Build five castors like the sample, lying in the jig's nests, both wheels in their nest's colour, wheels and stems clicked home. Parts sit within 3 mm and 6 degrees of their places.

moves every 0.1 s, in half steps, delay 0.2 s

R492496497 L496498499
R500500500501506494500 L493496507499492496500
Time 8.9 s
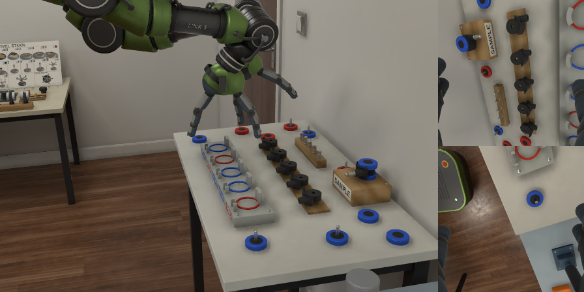C523 R500600513500600500600500494126t500425646i512574647m488574647e440518484 L527600554548588497412548505126t500575645i512426647m488426647e429550560

R511502505506518487500 L484494518499480490500
R511506505508530481500 L468492536496460484500
R508502503510536481500 L448488553492440481500
R498500500510540485500 L427488562485426480500
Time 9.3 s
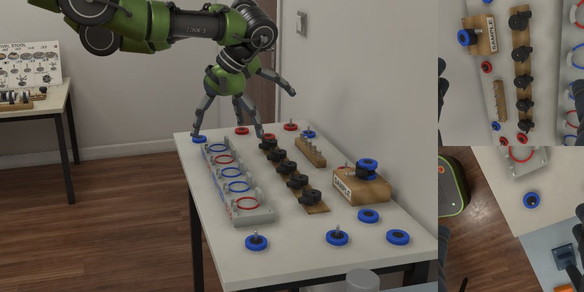C523 R502601514504600501599496487126t500425646i512574647m488574647e438521483 L526599556551586500414551499126t500575645i512426647m488426647e427551560

R494496499511540489500 L411490564480418482500
R483494490511550493500 L396496556472416489500
R471490481512564498500 L385498549467416496500
R447490460513578506500 L376502542464416505500
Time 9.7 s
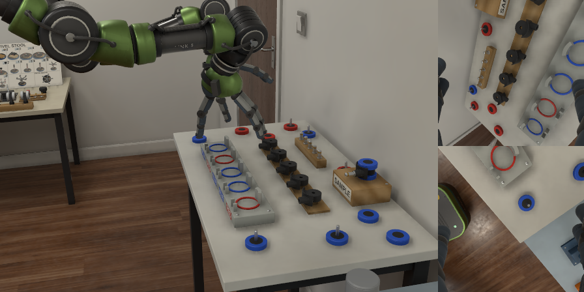C523 R503601515514599505592488463126t500425646i512574647m488574647e430537478 L513597568556581517431557457126t500575645i512426647m488426647e412562564

R419488438510586517500 L367504535463418509500
R398488412505586522500 L363506530464420515500
R392488397499582524500 L356504526464422517500
R397492388499580520500 L354504527464424519500
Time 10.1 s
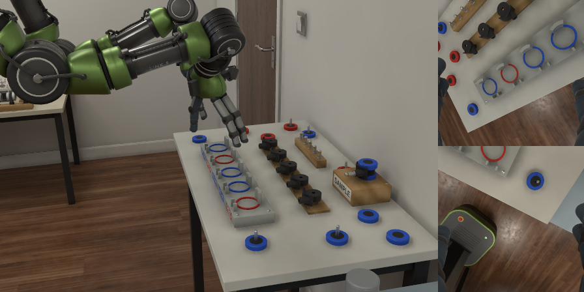C523 R495599509513599505570494428126t500425646i512574647m488574647e417553470 L494598575545586524458544421126t500575645i512426647m488426647e394570567

R410494382498584516500 L354504527466426520500
R420496377497588510500 L357502530468428520500
R427494370499588506500 L357500534471430522500
R428494366498586502500 L358498538472428520500
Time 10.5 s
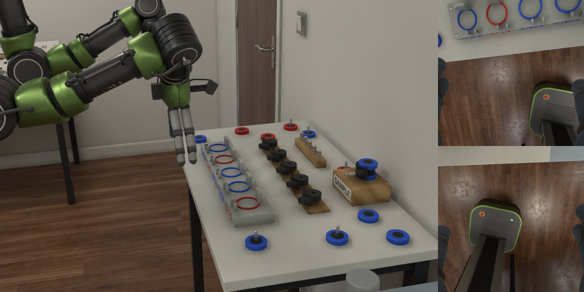C523 R475597487501600501518501402126t500425646i512574647m488574647e398566460 L465599581522596519503519402126t500575645i512426647m488426647e376574567

R428494362500580500500 L358498542474426519500
R426494364498572500500 L371496547475426513500
R426496366498564500500 L390494552479426507500
R437496387498550500500 L410492566484424500500
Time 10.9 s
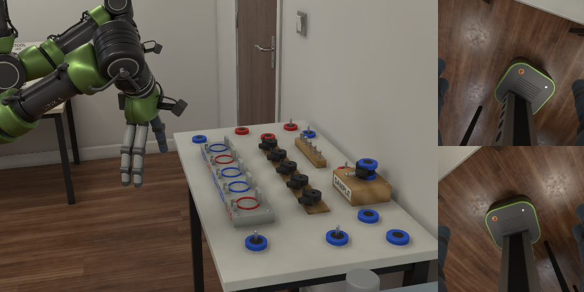C523 R462596463500600501466501406126t500425646i512574647m488574647e378572453 L439599588504600507545505411126t500575645i512426647m488426647e360574561

R451498414498536500500 L424490580487418494500
R469498447498522500500 L430490596491416489500
L431490604492416487500
L438490597496428488500
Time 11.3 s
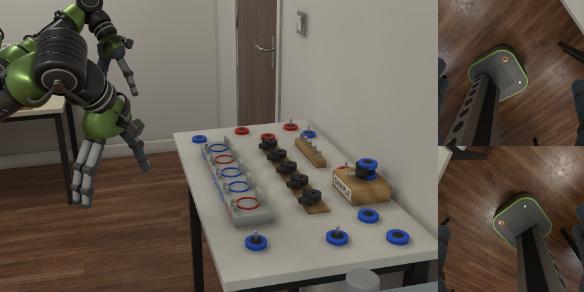C523 R451596444501600501440501420126t500425646i512574647m488574647e365574452 L423597600504600497582495443126t500575645i512426647m488426647e354573551

L450492579499446490500
L468494552501468494500
L483498526502484498500
hold
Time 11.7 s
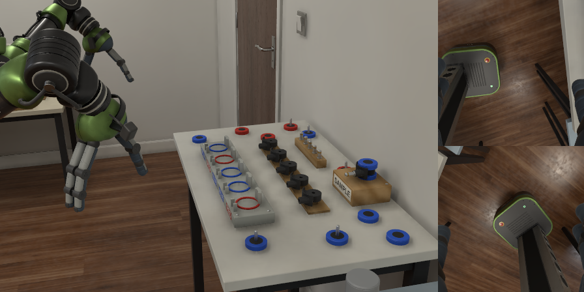C523 R450596443500600500437501422126t500425646i512574647m488574647e363574452 L413596616513599496597486481126t500575645i512426647m488426647e358572546

L496500502
hold
hold
hold
hold
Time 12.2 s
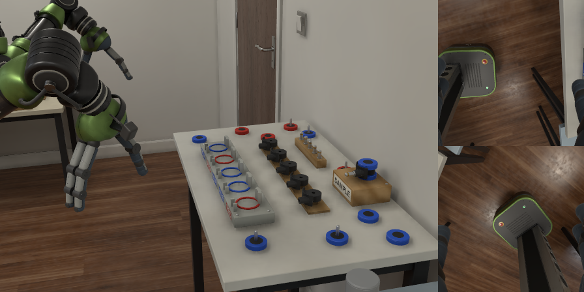C523 R450596443500600500438500422126t500425646i512574647m488574647e363574452 L412596618514599498598486485126t500575645i512426647m488426647e359573546

R496498499 L496498501
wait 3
B501501500
B505504503
B513509507
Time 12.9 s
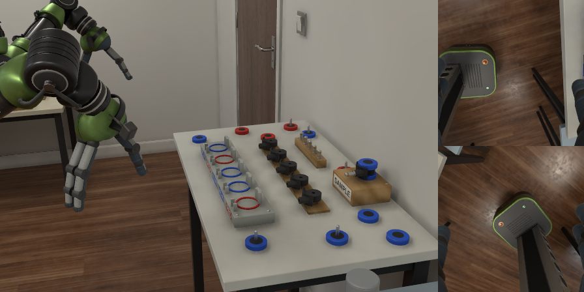C523 R450596442500600500438500422126t500425646i512574647m488574647e363574452 L412596618514599498598486485126t500575645i512426647m488426647e359573546

B523516512
B532522517
R511502509498500502500 B539528521
B545532524
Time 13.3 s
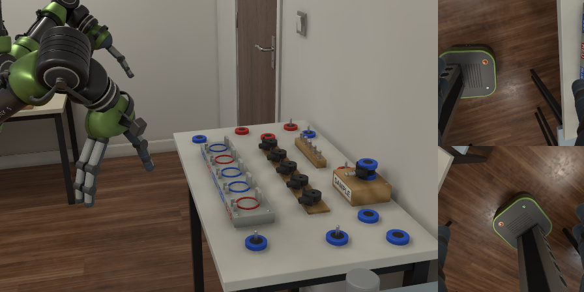C523 R455595447501600501439501421126t500425646i512574647m488574647e370574456 L413595622514599499598485487126t500575645i512426647m488426647e364573550

B550535527
B553538529
B554539529
B553539529
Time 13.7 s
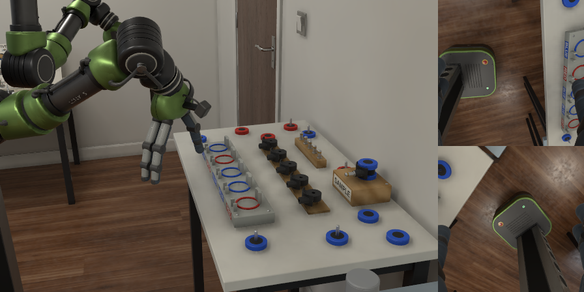C523 R480596469500600500445500416126t500425646i512574647m488574647e393574470 L426596640514599499599486494126t500575645i512426647m488426647e381573564

B552538529
B550536527
B546532525
R496498497 B540528522
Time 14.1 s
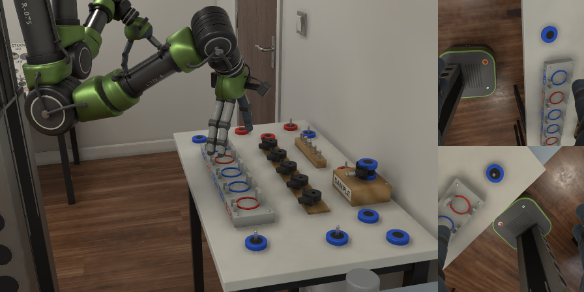C523 R508596497500600500453500412126t500425646i512574647m488574647e420574491 L439596663514599500599486503126t500575645i512426647m488426647e400573583

B532523518
B524517513
B516511508
B507505504
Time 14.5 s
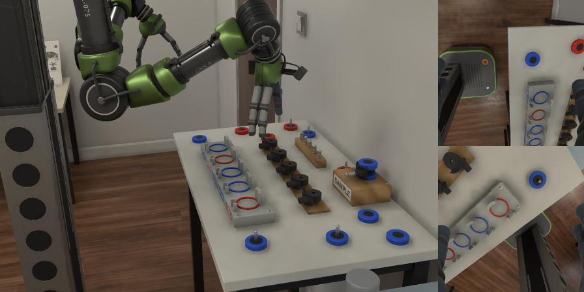C523 R527596520500600500459499409126t500425646i512574647m488574647e440574508 L447596681514599501599486510126t500575645i512426647m488426647e413573598

hold
hold
hold
hold
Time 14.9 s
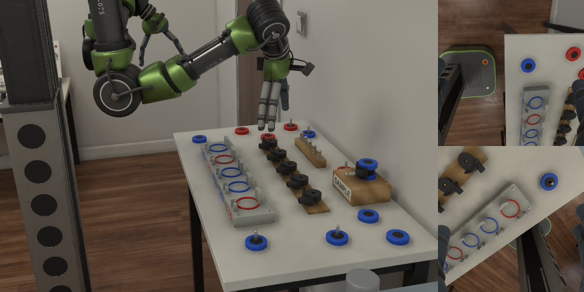C523 R530596525500600500460500408126t500425646i512574647m488574647e444574512 L448596685514599501598486511126t500575645i512426647m488426647e416572601

hold
hold
hold
hold
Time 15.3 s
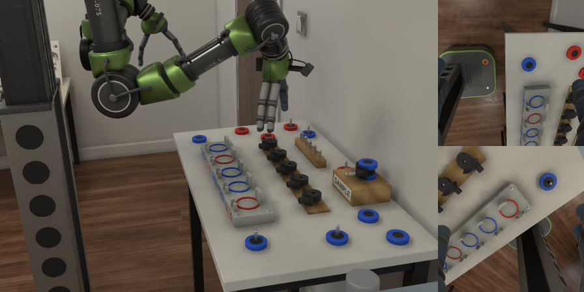C523 R530596525500600500460500408126t500425646i512574647m488574647e444574512 L448595684514599501598486511126t500575645i512426647m488426647e416573601

hold
hold
hold
hold
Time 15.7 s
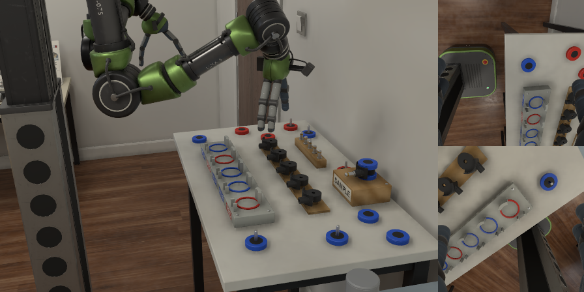C523 R530596525500600500460500408126t500425646i512574647m488574647e444574512 L448596685514599501598486511126t500575645i512426647m488426647e416573602

R498506500e500506500 L498506500e500506500
R498518500e500518500 L498518500e500518500
R498534498e500534500 L498534498e500534500
R498546498e498546500 L498548498e500544498
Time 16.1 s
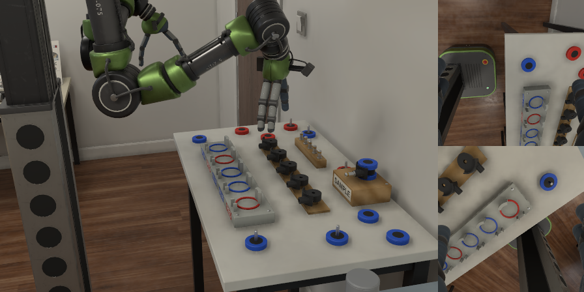C523 R530596525500600500460500408126t500425646i512574647m488574647e444574512 L448596685514599501598486511126t500575645i512426647m488426647e416573601

R498558498e496550501 L498560498e499548496
R498558500e496550501 L498556500e500550498
R498552500e498550500 L498552500e500550500
R498548500e500550500 L498548500e500550500
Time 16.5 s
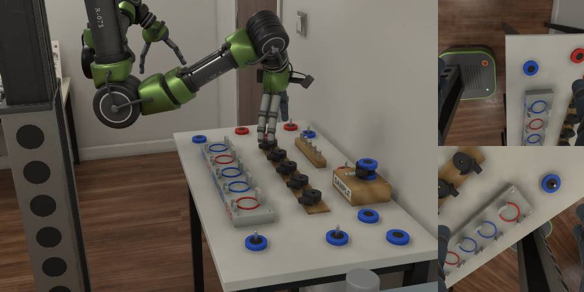C523 R530604525500600500460500408126t500425646i512574647m488574647e444582512 L448604685514599501598486511126t500575645i512426647m488426647e416580601

R498548498e500550500 L498550498e500550498
R498548498e500550500 L498548498e500550500
R498550498e498550500 L498550498e500550500
R496548501e500550500 L498548500e500550500
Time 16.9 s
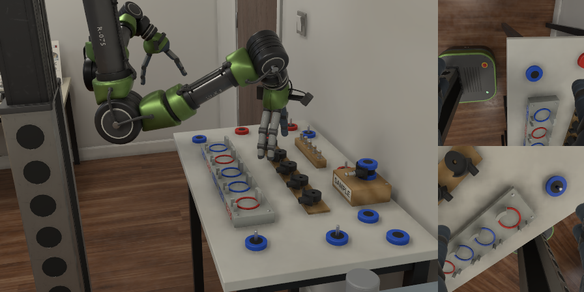C523 R530612525500600500460500408126t500425646i512574647m488574647e444591512 L448612685514599501598486511126t500575645i512426647m488426647e416589601

R498548500e500550500 L498548500e500550500
R498546500e500550500 L498546500e500550502
R498542498e504550499 L498540498e500550502
R498530498e506544499 L498530498e501546504
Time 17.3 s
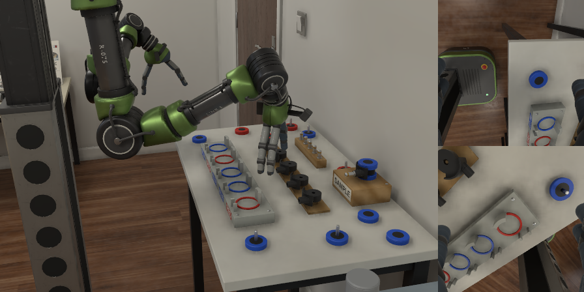C523 R530623525500600500460500408126t500425646i512574647m488574647e443600512 L448623685514599501598486511126t500575645i512426647m488426647e416598601

Le501528504
hold
L496500501
hold
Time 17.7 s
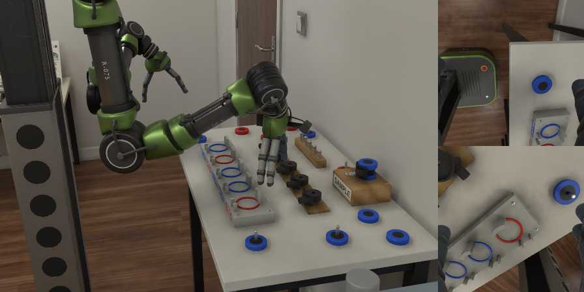C523 R530629525500600500460500408126t500425646i512574647m488574647e444607512 L448629685514599501598486511126t500575645i512426647m488426647e416606601

hold
hold
R511508491500498500500t500504500i500496500m500496500
R530518480500494500500t500512500i500488500m500488500
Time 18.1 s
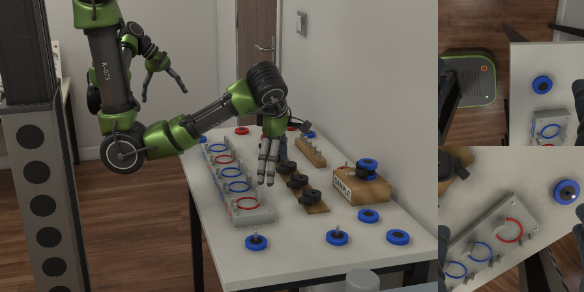C523 R530629525500600500460500408126t500425646i512574647m488574647e444607512 L448629685514599501598486511126t500575645i512426647m488426647e416606602

R558534462500486500500
R578548450500478500500t500511499i500489499m500490499
R597558437500470500500t500511499i500489499m500489499 L500500498
R602562432500464500500t500511500i500489500m500489500
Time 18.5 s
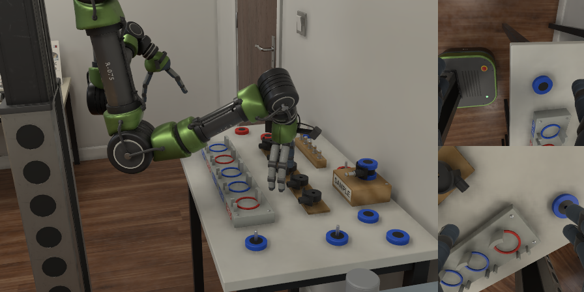C523 R537633521500600500465500406109t500436646i512562647m488562647e449607511 L448629685514599501598486511126t500575645i512426647m488426647e416606602

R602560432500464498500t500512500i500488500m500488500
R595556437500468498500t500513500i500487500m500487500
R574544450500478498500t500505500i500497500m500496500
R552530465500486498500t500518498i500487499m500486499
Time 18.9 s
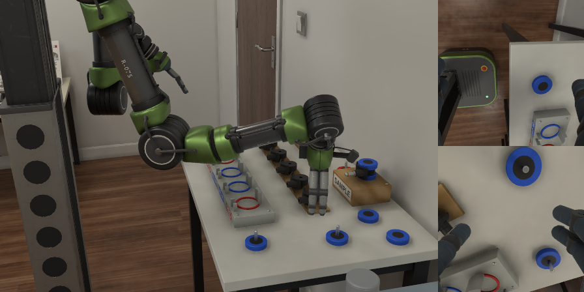C523 R556644509499600500485500401082t500450645i512549647m488549647e467603507 L448629685514599501598486511126t500575645i512426647m488426647e416606601

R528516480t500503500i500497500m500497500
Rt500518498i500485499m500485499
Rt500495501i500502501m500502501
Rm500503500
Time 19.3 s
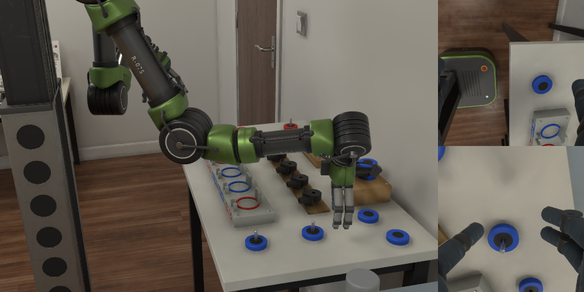C523 R565649502500600500494500400060t500462645i512539646m488539646e479598503 L448629685514599502598486511126t500575645i512426647m488426647e416606601

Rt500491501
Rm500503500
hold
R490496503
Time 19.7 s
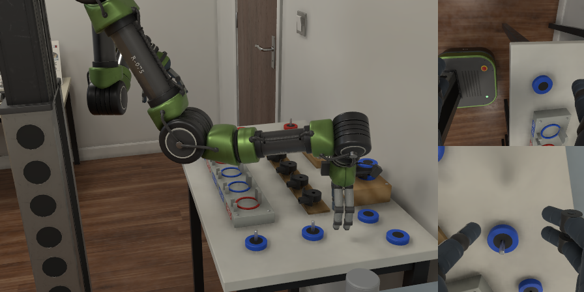C523 R565649502500600500494500400065t500458646i512541647m488540646e479598503 L448629685514599501598486511126t500575645i512426647m488426647e416606601

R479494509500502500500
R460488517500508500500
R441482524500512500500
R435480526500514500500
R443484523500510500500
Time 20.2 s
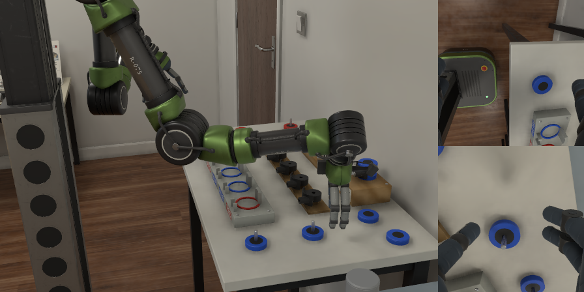C523 R562649504500600500492500400066t500458646i512541647m488541647e476600504 L448629685514599502598486511126t500575645i512426647m488426647e416606601

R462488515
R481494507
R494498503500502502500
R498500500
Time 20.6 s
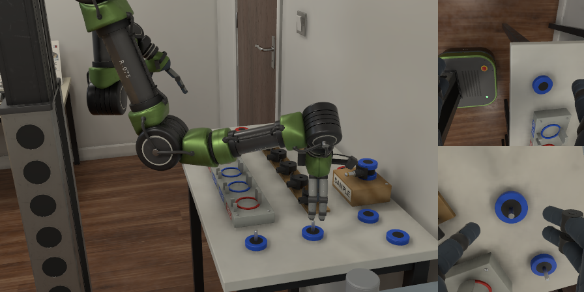C523 R552646508501600500486500401066t500458646i512541647m488541647e466604507 L448629685514599501598486511126t500575645i512426647m488426647e416606601

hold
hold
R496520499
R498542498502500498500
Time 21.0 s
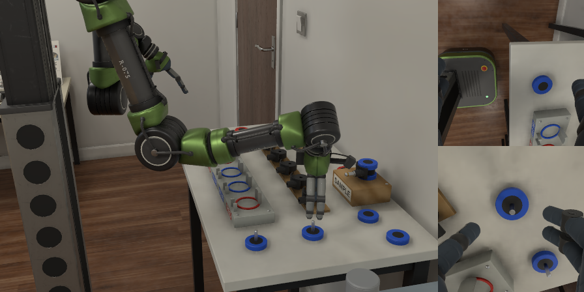C523 R551646508500600500485500401066t500458646i512541647m488541647e465604507 L448629685514599501598486511126t500575645i512426647m488426647e416606601

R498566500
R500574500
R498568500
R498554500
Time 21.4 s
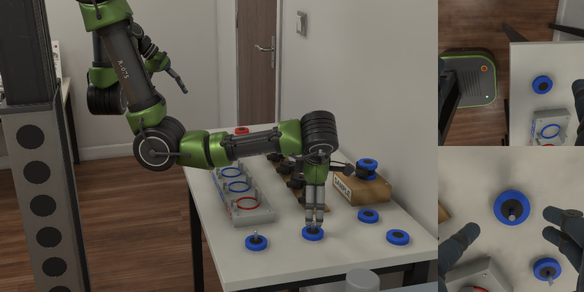C523 R551652508500600501485501401066t500458646i512541647m488541647e464604507 L448629685514599501598486511126t500575645i512426647m488426647e416606601

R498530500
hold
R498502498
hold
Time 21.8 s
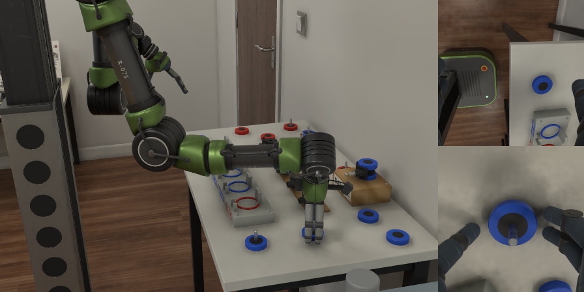C523 R551663508500600501485501401066t500458646i512541647m488541647e464604507 L448629685514599501598486511126t500575645i512426647m488426647e416606601

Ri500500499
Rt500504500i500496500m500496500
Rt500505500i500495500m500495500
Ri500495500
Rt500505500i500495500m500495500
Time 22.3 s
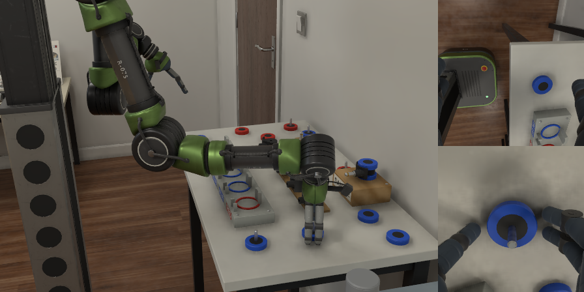C523 R551663508500600500485500401065t500459646i512540647m488541647e464604507 L448629685514599501598486511126t500575645i512426647m488426647e416606601

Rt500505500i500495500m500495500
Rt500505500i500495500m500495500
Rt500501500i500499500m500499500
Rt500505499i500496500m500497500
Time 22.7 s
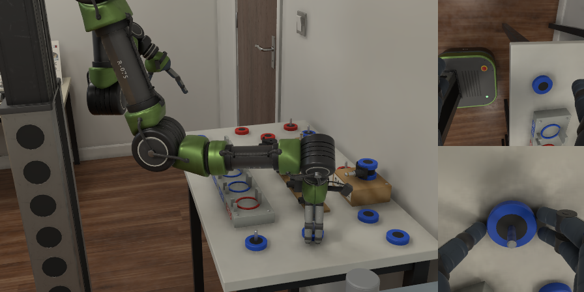C523 R551663508500600500485500401052t500466646i512534647m488535647e464604507 L448629685514599501598486511126t500575645i512426647m488426647e416606601

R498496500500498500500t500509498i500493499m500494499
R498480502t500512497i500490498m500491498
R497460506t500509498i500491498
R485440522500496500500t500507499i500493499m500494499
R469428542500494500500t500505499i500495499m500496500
